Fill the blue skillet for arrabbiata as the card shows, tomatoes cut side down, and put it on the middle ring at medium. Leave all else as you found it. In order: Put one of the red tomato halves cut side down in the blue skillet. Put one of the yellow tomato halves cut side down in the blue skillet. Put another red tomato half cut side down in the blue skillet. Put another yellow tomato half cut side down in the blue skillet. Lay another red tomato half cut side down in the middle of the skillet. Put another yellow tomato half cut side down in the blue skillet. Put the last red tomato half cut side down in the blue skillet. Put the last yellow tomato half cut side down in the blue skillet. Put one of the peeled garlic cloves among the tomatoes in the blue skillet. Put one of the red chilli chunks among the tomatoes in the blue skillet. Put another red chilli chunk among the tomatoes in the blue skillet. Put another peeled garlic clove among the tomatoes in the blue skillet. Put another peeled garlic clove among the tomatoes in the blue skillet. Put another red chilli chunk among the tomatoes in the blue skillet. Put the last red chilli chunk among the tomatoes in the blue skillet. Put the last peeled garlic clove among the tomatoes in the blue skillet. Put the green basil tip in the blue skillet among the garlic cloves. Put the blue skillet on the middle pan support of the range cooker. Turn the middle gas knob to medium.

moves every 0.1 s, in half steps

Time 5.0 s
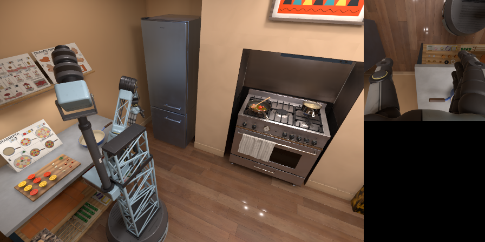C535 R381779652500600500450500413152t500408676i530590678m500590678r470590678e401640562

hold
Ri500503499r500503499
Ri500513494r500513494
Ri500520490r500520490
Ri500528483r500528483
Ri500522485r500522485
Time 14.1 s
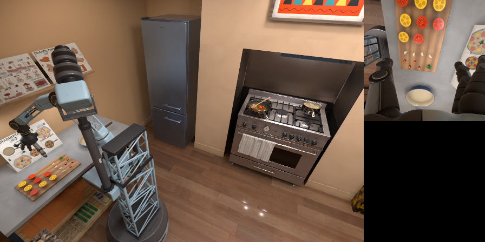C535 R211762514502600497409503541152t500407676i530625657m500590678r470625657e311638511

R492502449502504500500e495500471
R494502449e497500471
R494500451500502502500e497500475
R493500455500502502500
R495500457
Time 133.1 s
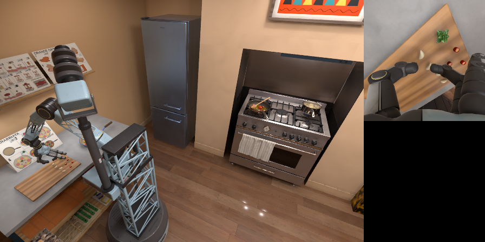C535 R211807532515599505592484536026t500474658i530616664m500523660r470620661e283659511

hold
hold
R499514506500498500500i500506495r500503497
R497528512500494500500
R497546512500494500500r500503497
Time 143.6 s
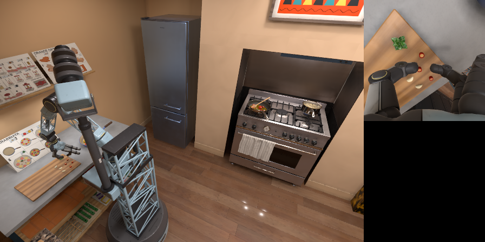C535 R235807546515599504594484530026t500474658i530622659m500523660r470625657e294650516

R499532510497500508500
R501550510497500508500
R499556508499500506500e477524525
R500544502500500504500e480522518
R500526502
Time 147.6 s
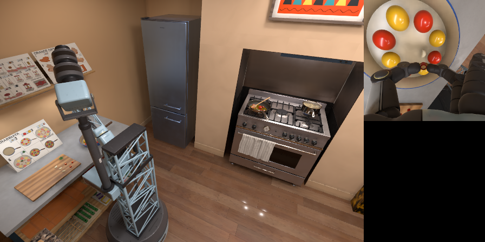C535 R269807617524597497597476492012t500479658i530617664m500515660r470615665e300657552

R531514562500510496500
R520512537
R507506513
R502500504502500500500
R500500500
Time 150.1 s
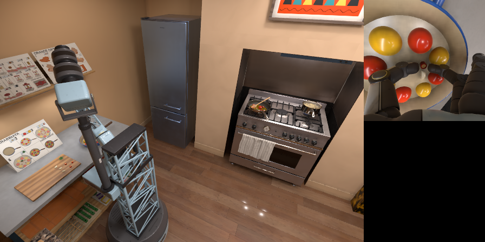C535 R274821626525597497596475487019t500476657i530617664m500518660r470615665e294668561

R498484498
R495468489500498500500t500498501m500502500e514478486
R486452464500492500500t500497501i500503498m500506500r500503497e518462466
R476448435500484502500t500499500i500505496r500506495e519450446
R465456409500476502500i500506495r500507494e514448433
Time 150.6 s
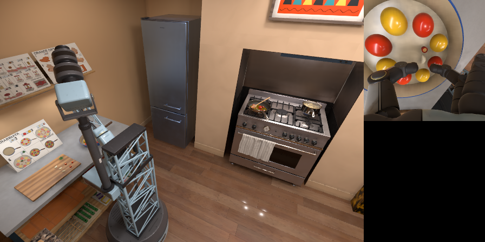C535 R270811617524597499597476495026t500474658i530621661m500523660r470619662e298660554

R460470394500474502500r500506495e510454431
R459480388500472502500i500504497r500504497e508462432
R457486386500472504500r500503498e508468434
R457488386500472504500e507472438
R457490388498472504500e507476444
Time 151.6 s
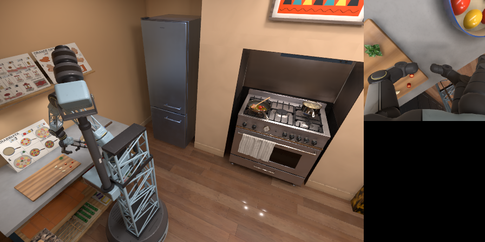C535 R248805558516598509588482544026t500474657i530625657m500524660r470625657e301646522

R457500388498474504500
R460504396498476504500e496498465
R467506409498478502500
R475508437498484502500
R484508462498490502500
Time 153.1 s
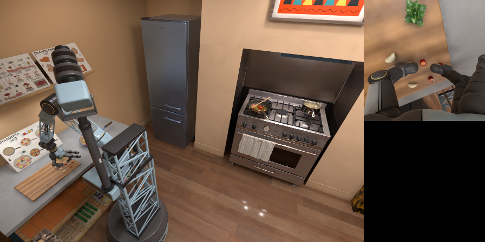C535 R238817535512599510578484561026t500474657i530625657m500524660r470625657e292652513

R500526502
R500510500
Rt500500501
hold
Rt500500502m500498500
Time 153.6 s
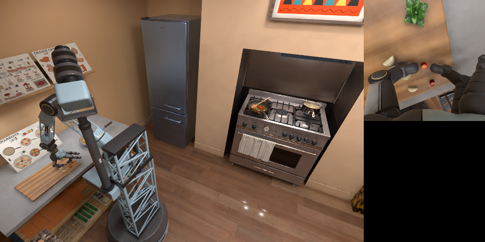C535 R237819535512599509578485561025t500475657i530625657m500524660r470625657e290653513

Rt500504501m500495500
Rm500495500
Rm500495500
Rt500503501m500495500
Rm500495500
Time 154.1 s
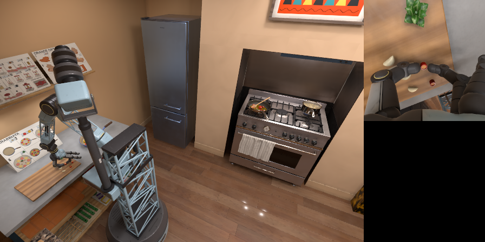C535 R237819535512599509578485561014t500479657i530625657m500517660r470625657e290653513

Rt500503501m500495500
Rt500499500m500499499
Ri500496503m500498498r500498502
Ri500494505r500497503
Rt500501500i500494505m500497499r500496503
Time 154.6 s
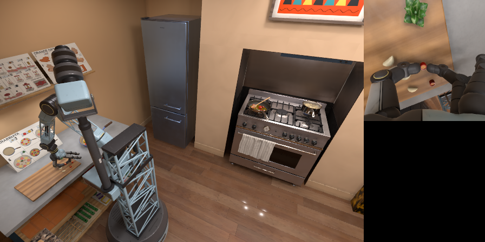C535 R238819535512599509578485561013t500479657i530621660m500515660r470623659e290653513

Rt500501501i500496504r500497503
Ri500496503r500498502
Rr500496503
R502498500i500499501r500498501
R502494502i500499500
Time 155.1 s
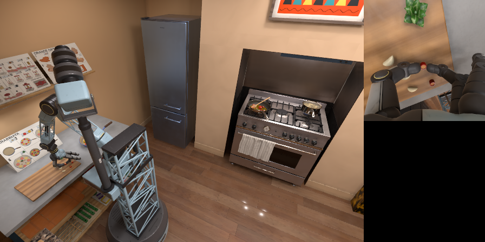C535 R238819535512599510578485561012t500480657i530616664m500515660r470615665e290653513

R501484506500498500500
R504472517500496500500
R511460544500490498500
R519458573502484498500e534476538
R524464598502478498500
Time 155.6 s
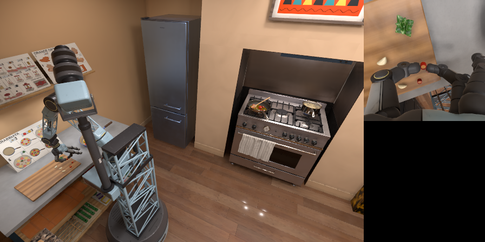C535 R240811547511599512572484568012t500479658i530615664m500515660r470613667e296649517

R529472610502474496500
R529480614502474496500
R528486616502474496500
R530490616504474498500
R528492616504474498500
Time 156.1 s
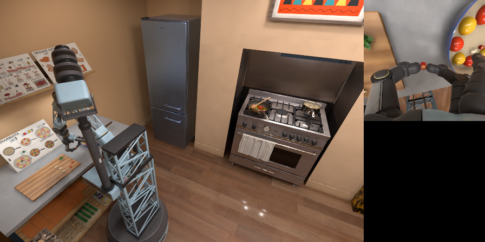C535 R248806577510598516553481583012t500479658i530615664m500515660r470613667e302647531

R529492614504474498500e522504555
R529496614504474498500e523506559
R530498616504474498500
R528500616504474498500
R529502614504474500500
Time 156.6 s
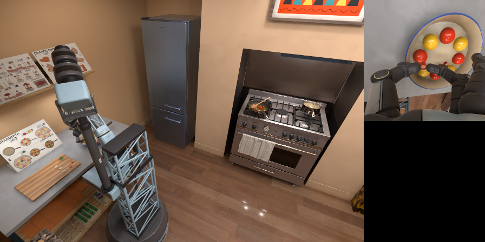C535 R255806607508597521531478592012t500479658i530615664m500515660r470613667e308649546

R531506612504474500500t500502499m500499500r500506495
R529508606506476501500
R523512593506480501500
R516512564504486500500
R510512537502490500500e509512529
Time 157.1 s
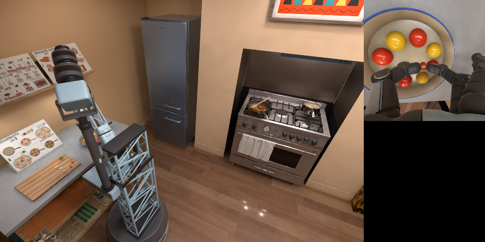C535 R261809631503597525514475596012t500480658i530615664m500515661r470614666e312653560

R502506514
R502502504
hold
hold
hold
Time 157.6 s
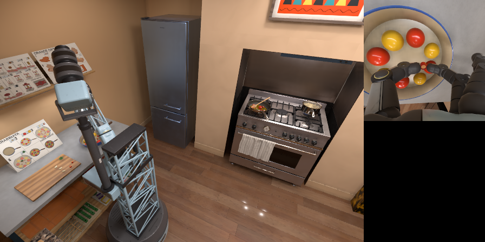C535 R261809632503597525513474596012t500480658i530615664m500515661r470614666e313654562

R500514500500506500500
R500532500500512500500
R500550500500510500500
R500552500500506500500
R502540498
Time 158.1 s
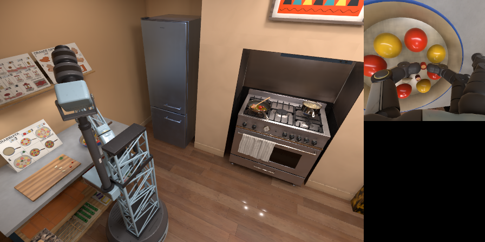C535 R262819632505597525519475595012t500480658i530615664m500515661r470614666e307659564

R500524500t500501499r500504497
Rt500501500m500499500r500502499
R500502500t500499500m500501500r500499500
Rr500499501
Rt500498500m500501500r500498501
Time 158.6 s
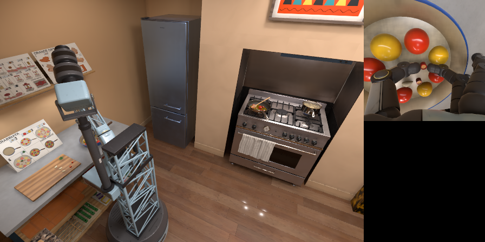C535 R262821632505597525519475595014t500479658i530615664m500516661r470615665e305661564

Rt500498500m500501500r500501500
Rt500497500m500502500r500499501
Rt500498500
Rt500499500
Rt500501500r500499501
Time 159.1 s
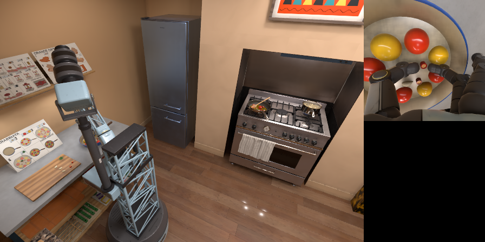C535 R262821632505597525519475595018t500477657i530615664m500518661r470615665e305661564

Rr500499500
Rr500499500
Rt500501500
Rr500501499
hold
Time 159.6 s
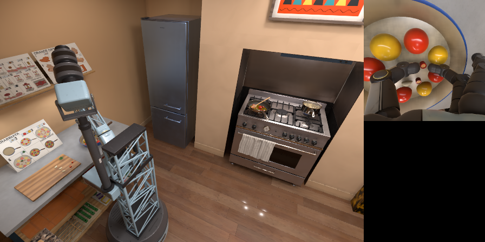C535 R262821632505597525519474595017t500478657i530615664m500518661r470613667e305661564

R500500498r500502498
R498486496500498500500
R497470488500490500500t500499500m500501500r500503498
R492456465498464502500t500496500i500503498m500506499r500507494
R487452440496436502500i500506496r500510492
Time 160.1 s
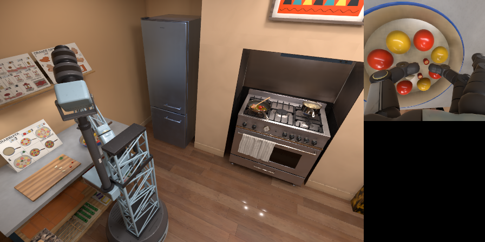C535 R260814627500597525502475597021t500476658i530616663m500521661r470614666e309656562

R481460421496414500500i500507495r500510492e576454503
R477474411496402498500i500506495e578466518
R475484408494400497500i500504497r500508493
R475486408494400499500i500503498
R475490408494400499500
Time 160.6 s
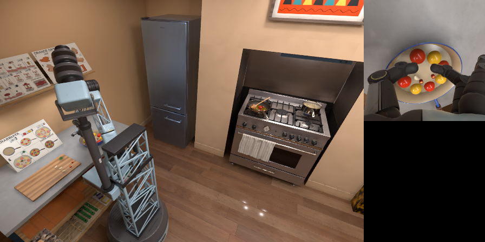C535 R254808603483597515426477563027t500474657i530625657m500524660r470622659e327648565

R475492408496398498500
R473492406496396498500
R473494404497396496500e550534572
R473494406497396496500
R471496406497398496500
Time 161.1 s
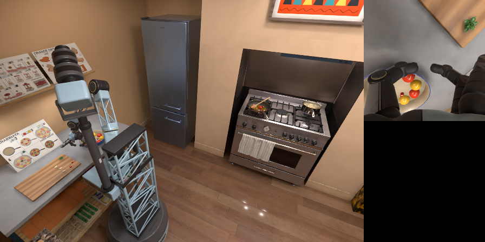C535 R247806578482598497404482477027t500474657i530625657m500524660r470622659e339653579

R471496404498398496500r500503497
R471498404500396496500e489560561
R471498404500396498500
R473498406500398498500
R473498404500398498500
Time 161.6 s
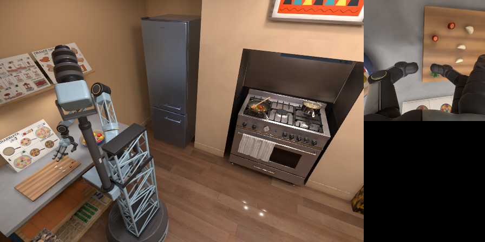C535 R240805553493599486462485409027t500474657i530625657m500524660r470622659e335667592

R472500402502398498500e437560523
R473502404502398498500e428558513
R473502404504398500500e423554501
R475504408504402500500e422550493
R478506415502410502500e427546487
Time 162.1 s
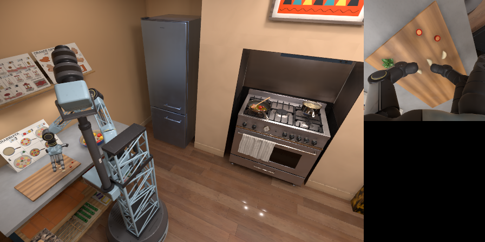C535 R234805529506599490550488414027t500474657i530625657m500524660r470622659e316681594

R483508438502432502500e443534487
R491508459502456502500
R494506479500480500500
R499502494
hold
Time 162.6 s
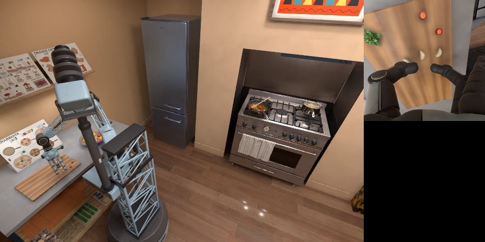C535 R232807521508599492572489431027t500474657i530625657m500524660r470622659e307687592

hold
hold
R503514504
R509528509
R509544509
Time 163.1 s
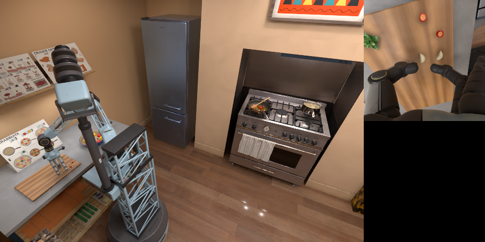C535 R233811522508599492572489431027t500474657i530625657m500524660r470622659e307688592

R507550507
R504542502e489524507
R502526500
R500510500
hold
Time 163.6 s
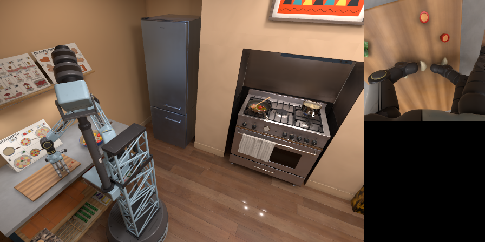C535 R234818522508599492572489431027t500474657i530624657m500524660r470622659e305692594

hold
Rt500503500m500496500r500502498
Rt500505500m500495500
Rm500495500
Rm500495500r500503497
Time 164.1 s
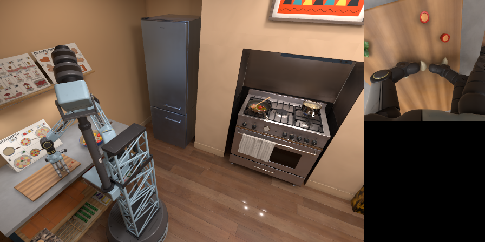C535 R234818523507599492572489431019t500477657i530624657m500520660r470621660e305692594

Rt500503500m500495500
Rt500503500m500495500
Rt500503500m500495500
Rt500504500m500495500
Rt500504500m500495500
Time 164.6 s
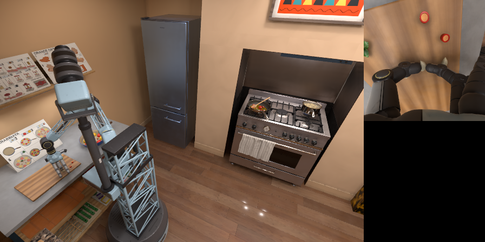C535 R234818523507599492572489431007t500482658i530624657m500512660r470621661e305692594

Rt500504500m500495500
Rt500500499m500498498r500503497
Ri500498502r500501499
Ri500497503
Ri500496503m500498499r500501499
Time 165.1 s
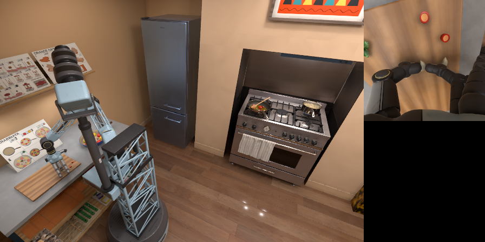C535 R234818523507599492572489431007t500481658i530623659m500512660r470619662e305692594

hold
Rt500502500i500498502r500501499
Ri500496503
R500498500
R500496500
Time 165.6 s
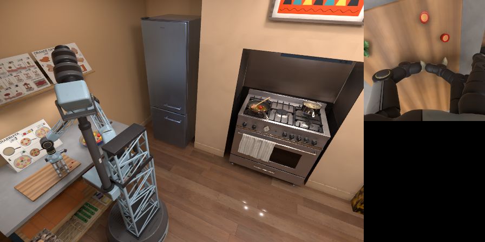C535 R234818523507599492572489431007t500482658i530616664m500512660r470617664e305692594

R501490506500502500500
R506480517500506500500
R513472542498516498500
R523472575496528498500e570484537
R530476604493538495500e589490547
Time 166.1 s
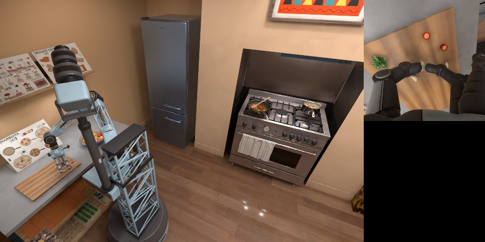C535 R237812534507599489560487421007t500482658i530616664m500512660r470617664e314688597

R536480617493544495500e597492548
R536484621493546495500e598494542
R536488621493546495500e596496538
R536490621492546497500e593500533
R536492621492546497500e591500529
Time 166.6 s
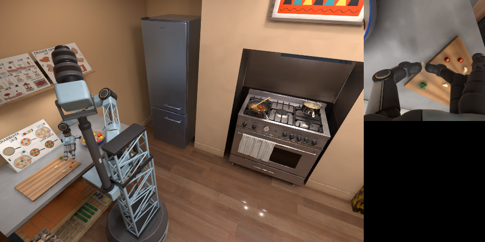C535 R246808565504598479523479405007t500482658i530616664m500512660r470617664e339687608

R538492621492546497500e588504525
R538494621492544499500
R538494619492544501500
R536496619492546501500
R534498617492544501500e571514515
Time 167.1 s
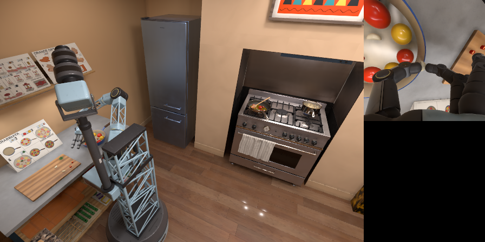C535 R255807594495596472487471405007t500482658i530616664m500512660r470617664e362688613

R533502611494542501500e563518514
R528504588496534502500e549516510
R519504559498522500500
R509504529498510500500
R503502510500504500500
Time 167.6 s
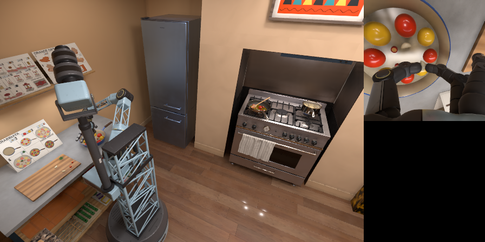C535 R261808614487594469463467413007t500482658i530616664m500512660r470617664e372692616

hold
hold
hold
hold
R500516500502500498500
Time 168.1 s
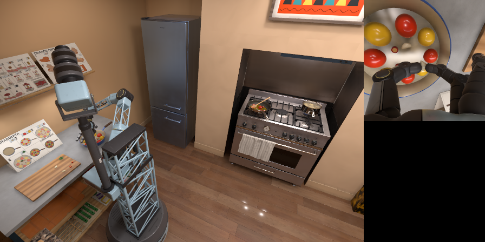C535 R261808614487594470463467413007t500482658i530616664m500512660r470617664e373692616

R500532500504500498500
R500550500504500498500
R502552500504500498500
R502542500
R500524500t500501499m500499500r500502498
